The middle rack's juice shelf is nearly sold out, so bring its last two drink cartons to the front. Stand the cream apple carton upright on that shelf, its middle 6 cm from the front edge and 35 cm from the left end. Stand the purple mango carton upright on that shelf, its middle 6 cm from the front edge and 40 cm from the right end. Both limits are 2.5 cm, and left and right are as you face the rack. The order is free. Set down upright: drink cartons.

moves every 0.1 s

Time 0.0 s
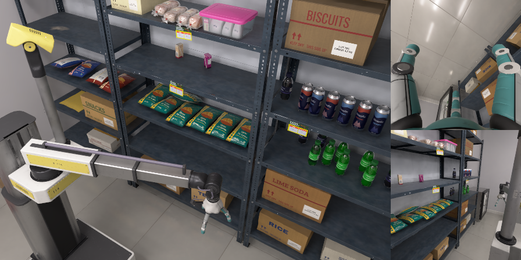C538 R523828499500600500554500584142t500418647i571541647m429541647e499767506

hold
R500498500
R500494500e500495500
R500489500e500489500
R500483500e500483500
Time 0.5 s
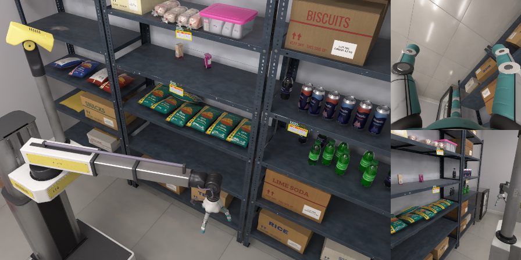C538 R523826499500600500554500584142t500418647i571541647m429541647e499764506

R500478500e500479500
R500472500e500476500
R500468500e500476500
R500468500e500476500
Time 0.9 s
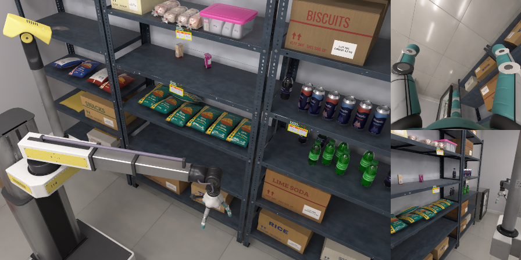C538 R523817499500600500554500584142t500418647i571541647m429541647e499755506

R500469500e500476500
R500468500e500476500
R500469500e500476500
R500469500e500476500
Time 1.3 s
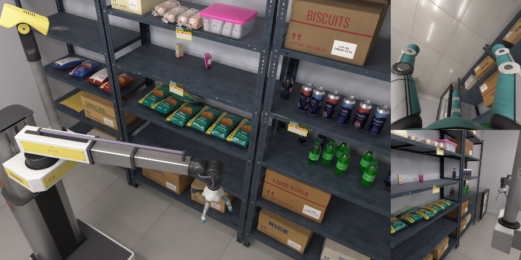C538 R523807499500600500554500584142t500418647i571541647m429541647e499745506

R500470500e500476500
R500470500e500476500
R500469500e500476500
R500470500e500476500
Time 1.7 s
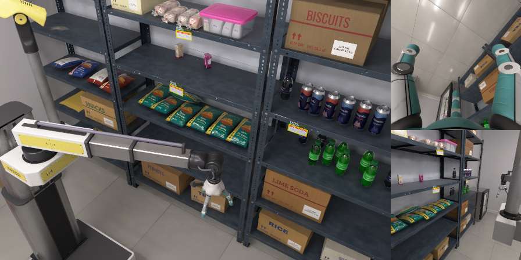C538 R523797499500600500554500584142t500418647i571541647m429541647e499735506

R500470500e500476500
R500470500e500476500
R499470500e500476500
R499469500e499476500
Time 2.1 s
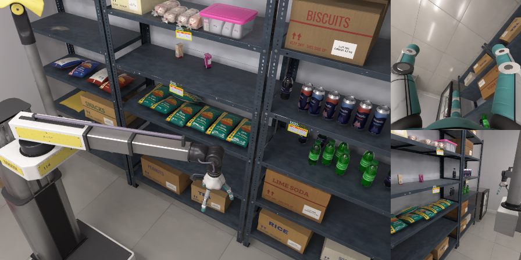C538 R523787500500600500554500584142t500418647i571541647m429541647e499725506

R500470500e500476500
R500472500e500476500
R500477500e500477500
R500484500e500484500
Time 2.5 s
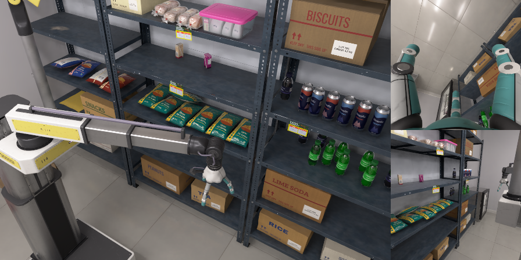C538 R523777500500600500554500584142t500418647i571541647m429541647e499715506

hold
R500499500
hold
hold
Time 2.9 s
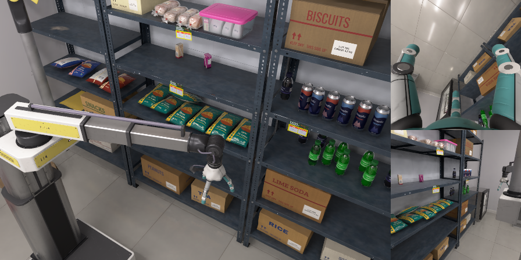C538 R523775500500600500554500584142t500418647i571541647m429541647e499714506

R497500510500504498500t500503500i498499500m502499500
R494500522499508495500t500506500i495497500m505497500
R489499538499512492500t500509500i492496500m508496500
R486498548500516490500t500510500i491495500m509495500
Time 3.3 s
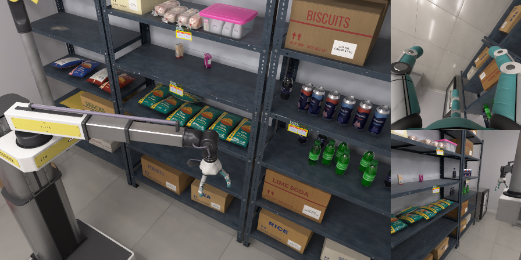C538 R521775510508600498564496577131t500426647i564537647m436537647e493714514

R485497553501518488500t500509500i491495500m509495500
R486496554502518488500t500507500i491495500m509495500
R486495554504517488500t500505500i491495500m509495500
R486495554505517488500t500505500i497498500m503498500
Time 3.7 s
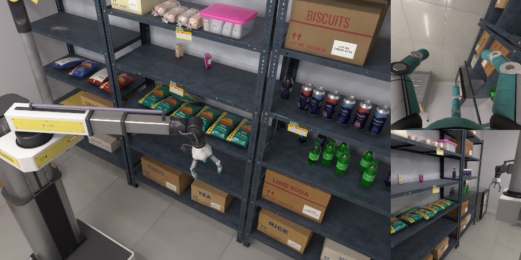C538 R516773532524597498579482559108t500436647i553531647m447531647e478714533

R486494553506517488500t500506500i497498500m503498500
R486493553507517488500t500501500i499499500m501499500
R487492553509516488500t500505501i487492500m513492500
R487491552510516489500t500498500i500500499m500500499
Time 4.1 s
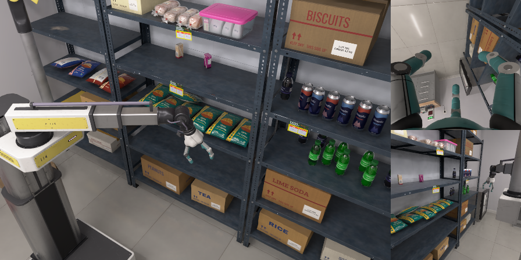C538 R511770553539592500586464537094t500441648i546527647m454527647e464714551

R488491552511515489500t500502499i500500499m500500499
R488490552512515490500t500502499
R488489552513514490500
R488488551514514490500
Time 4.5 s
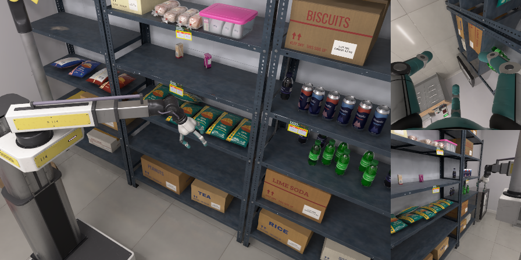C538 R507766574552585505585448511098t500442647i549528646m451528646e451714566

R489487550515513491500t500501500
R490487550516512491500
R490486550516512492500
R490486549517512492500
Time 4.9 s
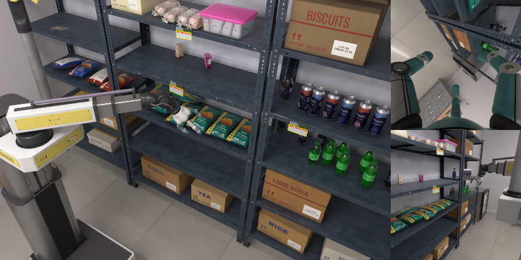C538 R503761595563576512577438485097t500443647i549528646m451528646e441714580

R490486549517511493500
R491485548518510493500
R492485548518510494500
R492484547519509495500
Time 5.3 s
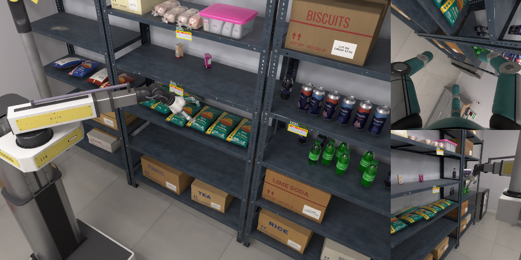C538 R500755614572567519568439459097t500443647i549528646m451528646e433714592

R493484547520509495500
R493483547520508495500
R493483547520508496500
R494484546520508497500
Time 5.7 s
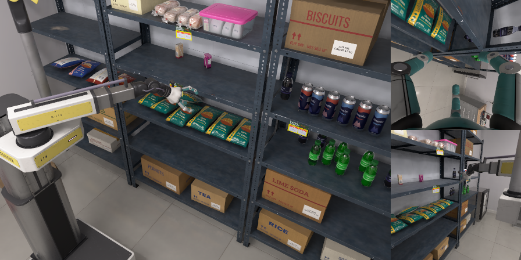C538 R498748634579556527558450436097t500443647i549528646m451528646e427714604

R495484546520507498500
R495484547521507498500
R495486549521507500500
R495488552521506501500
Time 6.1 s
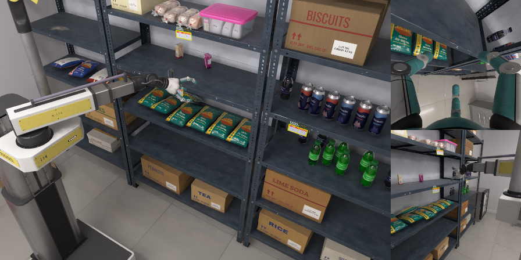C538 R496742653582546533550470419097t500443647i549528646m451528646e424714617

R497490554520506503500
R497492556519505504500
R498495559515504504500
R499497561511502504500
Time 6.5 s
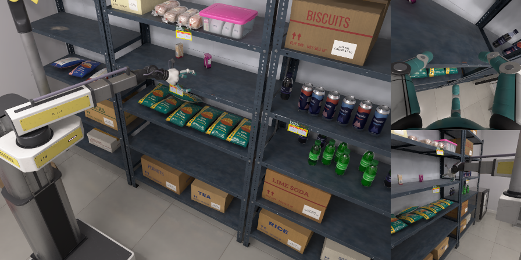C538 R495739676583542538545492411097t500443647i549528646m451528646e424714634

R500500562508501503500
R501501562505501503500
R503502562503500503500
R506502563
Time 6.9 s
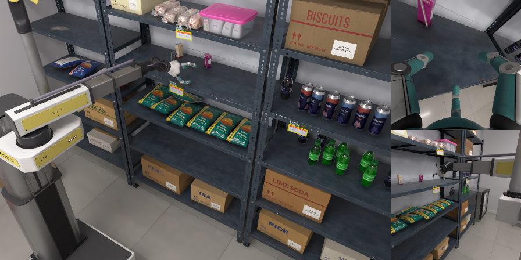C538 R496740702581542540545500410097t500443647i549528646m451528646e427714656

R508502562500500502500
R510503562499500502500
R514503561499500502500
R517504559499501503500
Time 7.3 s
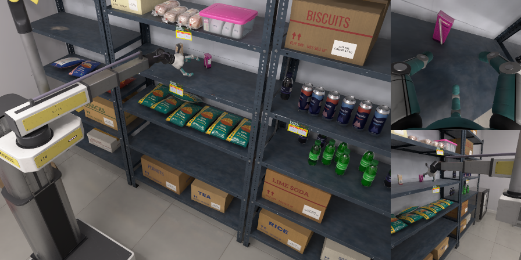C538 R501741726580544540544500410097t500443647i549528646m451528646e433714680

R518503550499502502500
R516503540499502502500
R512502527
R509502517500501501500
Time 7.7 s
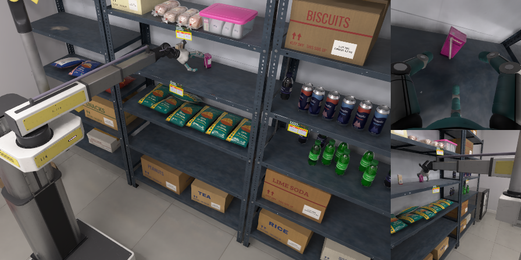C538 R507743741580547537542500409097t500443647i549528646m451528646e441714698

R505501508
hold
hold
hold
